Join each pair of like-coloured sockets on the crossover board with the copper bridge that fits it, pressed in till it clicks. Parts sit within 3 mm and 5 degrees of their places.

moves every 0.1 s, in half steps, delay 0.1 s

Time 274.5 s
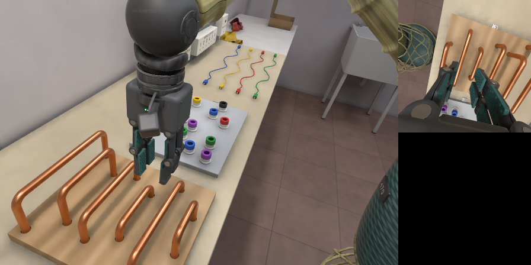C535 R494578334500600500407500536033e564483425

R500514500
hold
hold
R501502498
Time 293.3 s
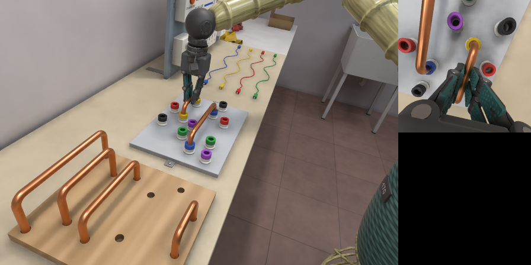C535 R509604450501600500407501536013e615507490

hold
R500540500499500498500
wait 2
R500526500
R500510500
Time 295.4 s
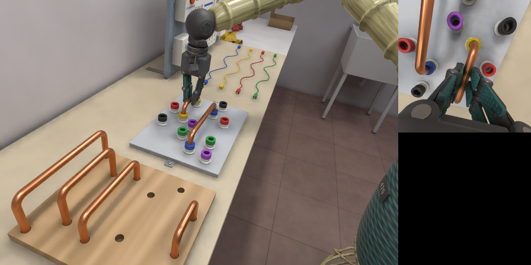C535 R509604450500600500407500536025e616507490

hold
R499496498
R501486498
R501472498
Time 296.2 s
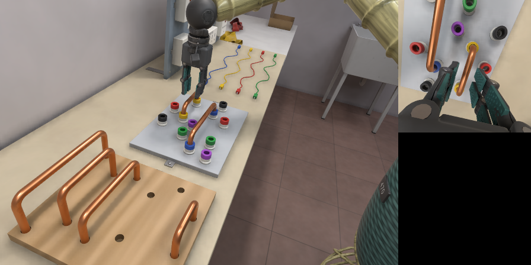C535 R509594445501600500407501536033e616502488

R499472400
R500474383
R500480375
R499484373
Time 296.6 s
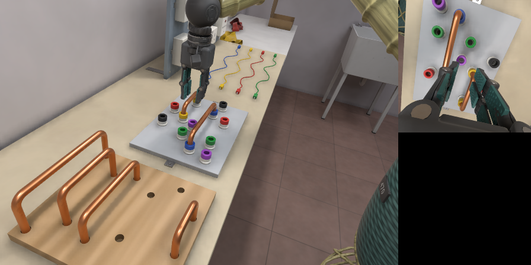C535 R509589425501600500407501536033e610497482

R499486373
R501488372
R501490372499500502500
R499492373
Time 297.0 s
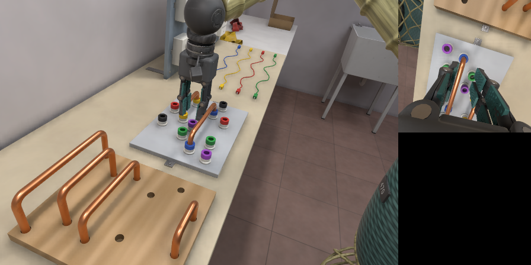C535 R510586398501600501407501536033e599489471

R499494373
R499496373
R499496373
R499498373
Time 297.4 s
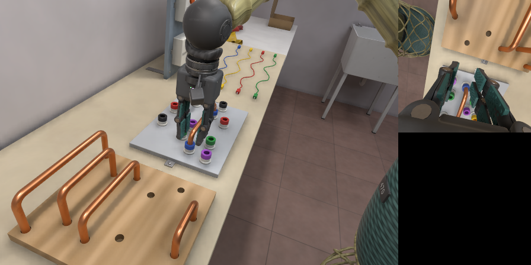C535 R510585370501600501407500536033e586484456

R499500373
R499502379
R501504391
R501506406e462492428
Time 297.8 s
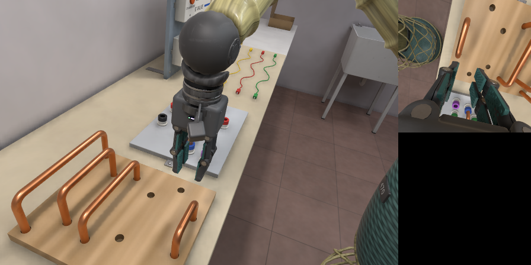C535 R510585341501600501407500536033e571480433

R500510425
R498512446
R500516471
R499514490
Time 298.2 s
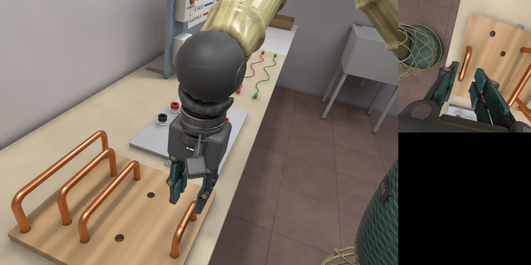C535 R510588329501600501407500536033e566480424

R501508498
hold
hold
hold
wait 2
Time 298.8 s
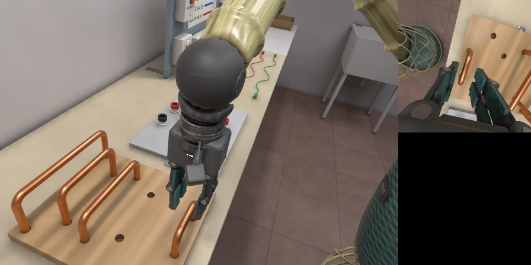C535 R510589329500600500407500536033e565480423

R501502502
hold
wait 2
R500510500
R498522501
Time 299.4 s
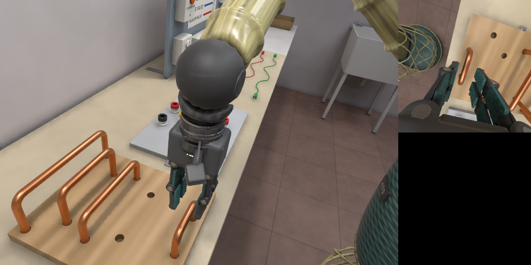C535 R510590329500600500407500536033e565481423

R498536501500502500500
R498542501
R500540500
R500532500
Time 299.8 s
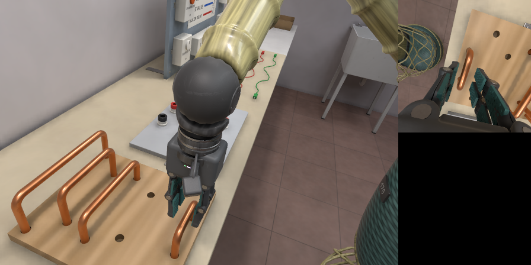C535 R510596329501600500407500537033e562483422

R500522500
R500514500
hold
hold
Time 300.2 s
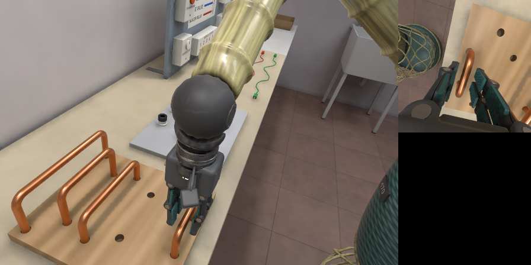C535 R510602329500600500407500537033e560486422

R502500499500500500467
hold
R500500500
hold
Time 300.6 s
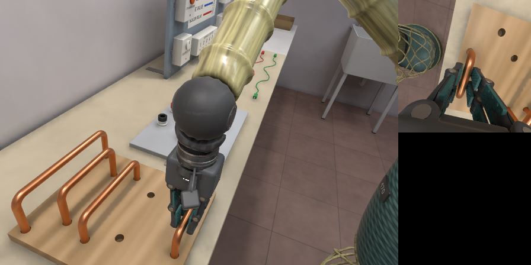C535 R510602329500600500407500537014e560486422

hold
hold
R500488500
R500476500
R501458502
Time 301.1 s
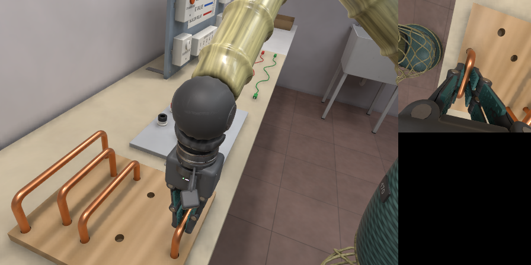C535 R510600329500600500407500537013e561485422

R502448506500504500500e525472507
R502448527500516500500
R505458551500530500500
R507468577500544500500
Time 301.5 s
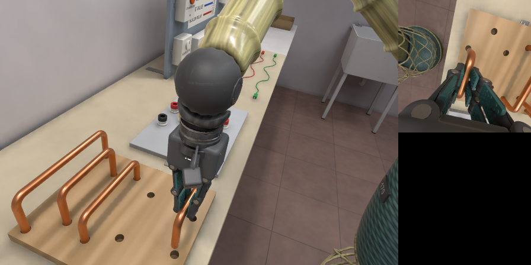C535 R510592332500600500409500541013e566480424

R506474596500554500500
R507480607500560500500
R507484608500560500500
R508490610502562499500e566470539
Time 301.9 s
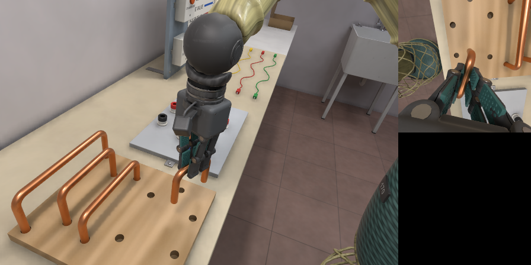C535 R511586351500600500431500572013e578474436

R506492611502562499500e564470533
R508494610502562499500
R507498608502562499500
R506502609502562499500
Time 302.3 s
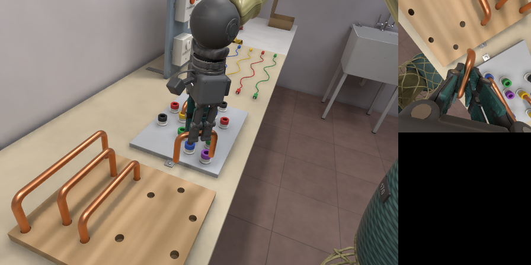C535 R513584375500600500471500596013e592468445

R504504605502560501500
R507508594502554501500
R506510582502548499500e531490512
R503512566500538500500e521494506
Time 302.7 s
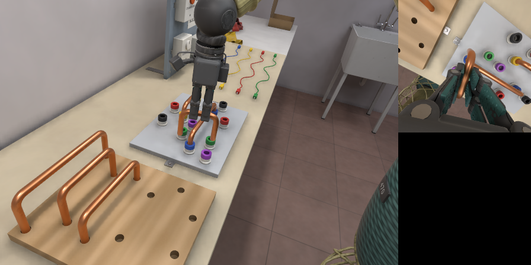C535 R514585397500600501515499599013e603466451

R500516550500528500500
R502516527502516499500
R501516510
R500510500
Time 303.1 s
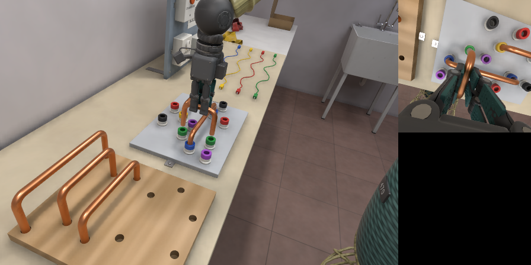C535 R515589409501600501536499593013e605466453

hold
hold
hold
R499502498
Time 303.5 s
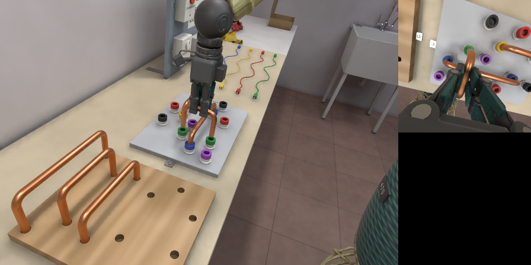C535 R515590409501600501536499593013e605466452

R499506498
R500512500
R500516500
R500520500
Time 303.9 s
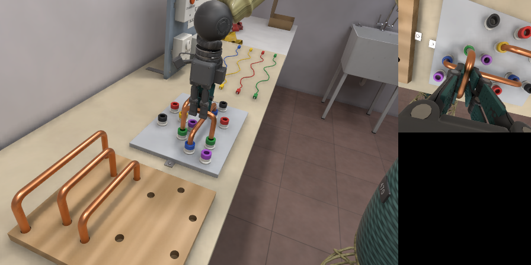C535 R515592409501600501536499593013e604466452

R499522498
R499524498
R500524500
R502524499
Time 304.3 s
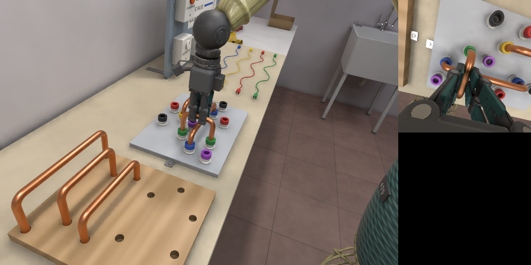C535 R515598409501600501536499593013e601468452

R502522499
R500528500
R499534498
R499536498
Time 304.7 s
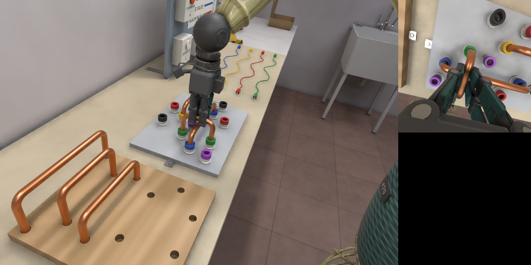C535 R515598409500600501536499593013e600469453

hold
hold
R500522500
R500510500
R499502498
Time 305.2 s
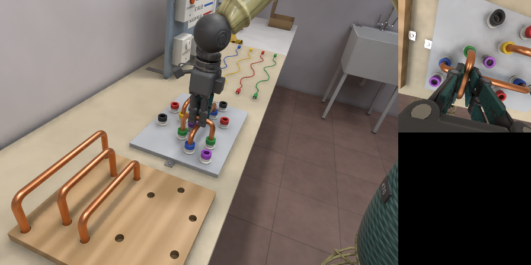C535 R515598409500600502536499593013e601468452

R499496498
hold
hold
R499500498500500500500
hold
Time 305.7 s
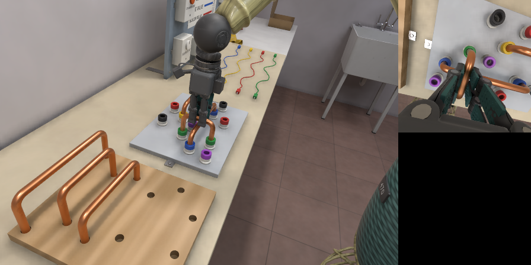C535 R515598409500600502536499593013e601468452

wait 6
R500500500500500500520
hold
hold
hold
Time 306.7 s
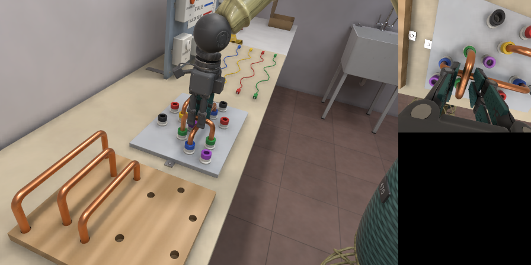C535 R515598409500600502536499593034e601468452

R499496498
R499486498
R499474498498500499500
R498460494498498499500
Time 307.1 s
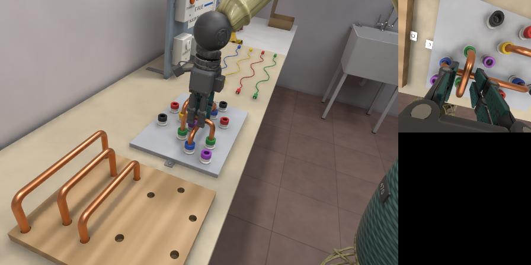C535 R515595408500600501536499593034e603468453

R492454488500492500500
R480456468500478500500
R466464448500464500500
R452474431502452499500
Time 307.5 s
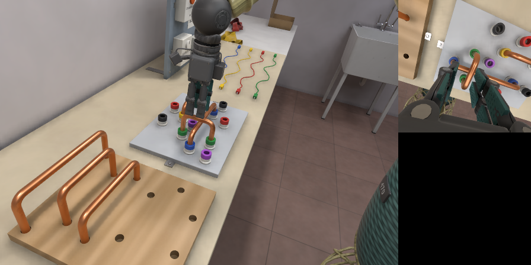C535 R511586402500600500521500598034e602467452

R444480419500444500500
R443484413500440500500
R443490413500440500500e431528466
R442494411500438500500e428532461
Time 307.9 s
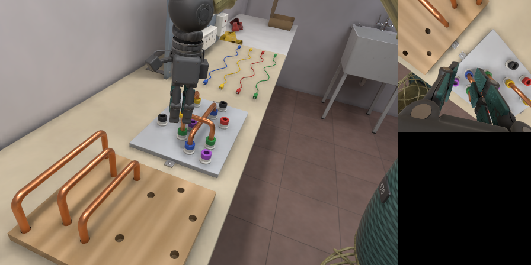C535 R500583387500600501483499599034e592471448

R442496411500438500500e428536463
R440500412498440501500e428540461
R441504413498440501500
R443506413500440500500
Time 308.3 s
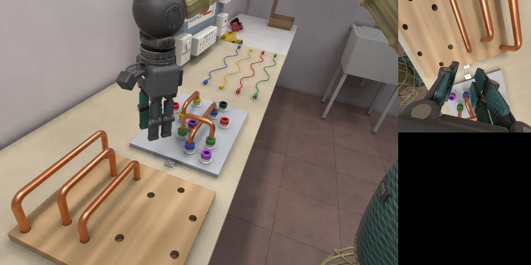C535 R487582367500600500441500581034e576479439

R446508416500442500500
R450512425500448500500
R458516437498456501500
R467522452499466502500
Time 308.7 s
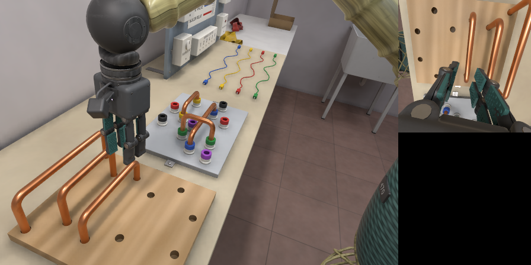C535 R476584350501600501414501551034e562489429

R475524466501476502500
R489522483500486500500
R498516492
R500508500
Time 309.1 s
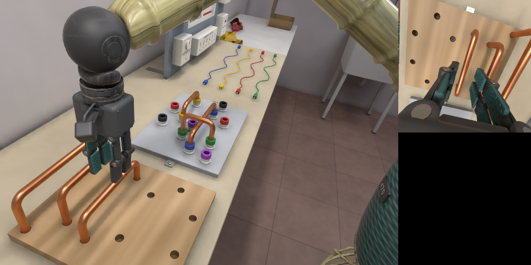C535 R471589344501600500407501536034e554496423

hold
R500500500
hold
R501502502
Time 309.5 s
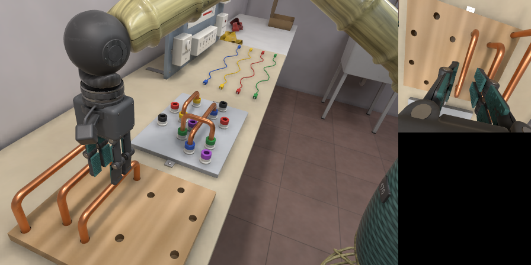C535 R471590344501600500407501536034e554496423

R500510500
R502524499
R500538500501500502500e494508495
R500544500
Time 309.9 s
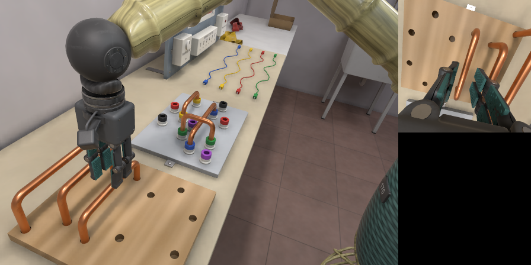C535 R472594344500600501407500536034e554498423

R499538498
R500532500
R500522500
R500512500
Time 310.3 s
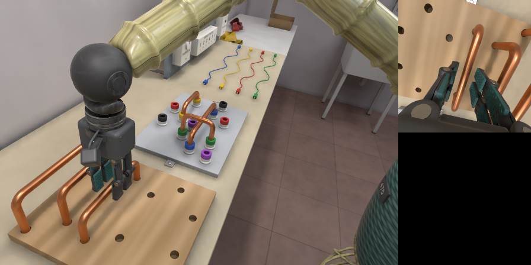C535 R472601344500600501407500536034e552500423

hold
hold
R500500500500500500466
hold
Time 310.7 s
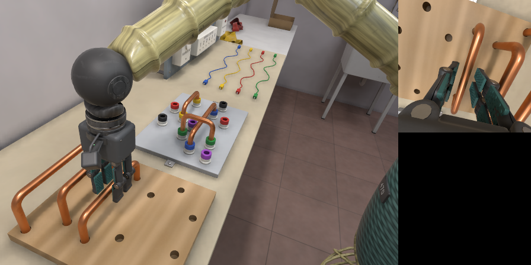C535 R471602344500600501407500536034e552501423

hold
hold
hold
hold
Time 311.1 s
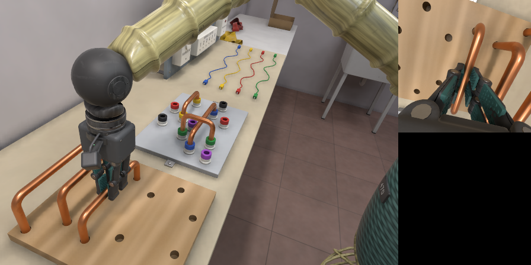C535 R471602344500600501407500536013e552501423

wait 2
R502488499
R502474499
R502450499
R504432505500504500500
R511422522500512500500
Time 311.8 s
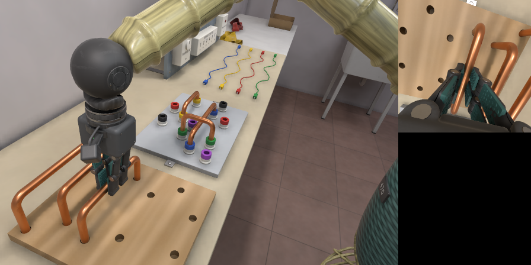C535 R472597344500600500407500536013e553498423

R521422542500520500500
R533426569499530498500e557446545
R542434590499540498500e572444558
R548448603500546500500e580448564
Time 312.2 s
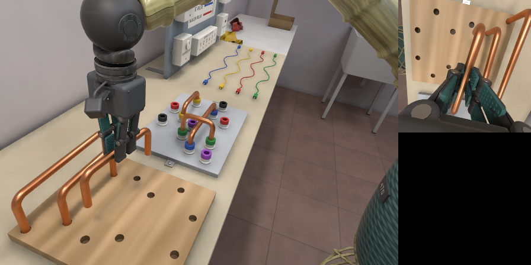C535 R476581353500600501413500549013e562489430

R551460608500550500500e582454565
R554472611500552500500e582462563
R555480613499552498500e583466561
R555486615501552498500e584472556
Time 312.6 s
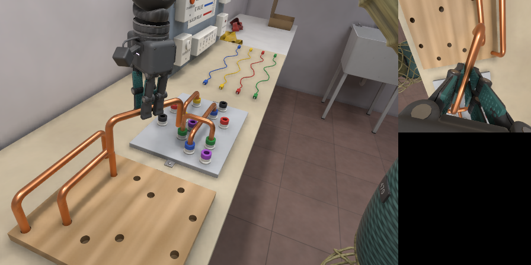C535 R488571378499600500440499580013e584477447

R553492616502554499500e583478552
R553500616502554499500e582482551
R553504614500552500500e579486547
R555512613499552498500
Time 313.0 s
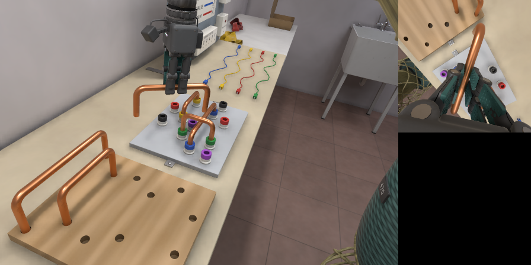C535 R498570400499600501471499596013e598474456

R555518613501554498500
R552528612502552499500
R548538603502548499500
R541546588502540499500
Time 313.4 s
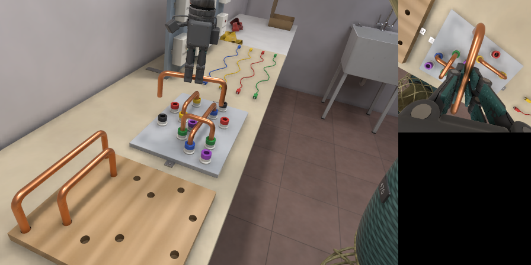C535 R511575427500600500514500599013e617473468

R531552570502532499500
R522554546502522499500
R511548524502512499500
R505536509
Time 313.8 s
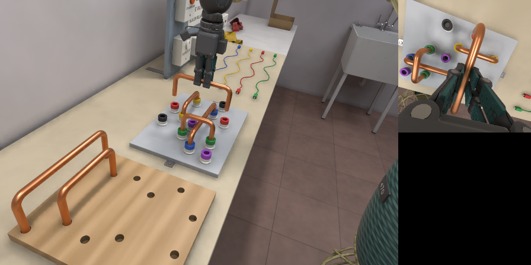C535 R517585440500600501534499594013e621476472

R501522502
R500510500500500500500
hold
hold
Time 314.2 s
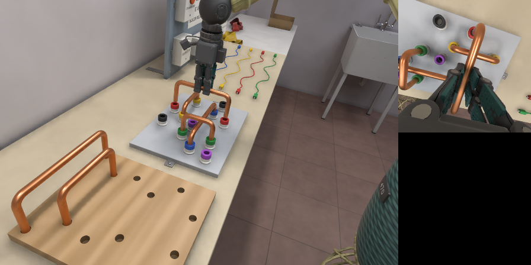C535 R517590442501600501536498593013e620477473

hold
hold
R499498498
hold
R499498498
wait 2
R499502498
R499506496
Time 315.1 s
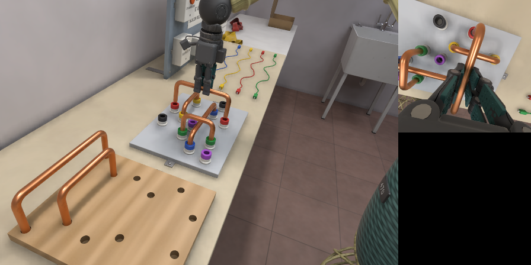C535 R517590441501600501536499593013e619477472

R499510496
R499514498498500501500
R500520500
R500524500
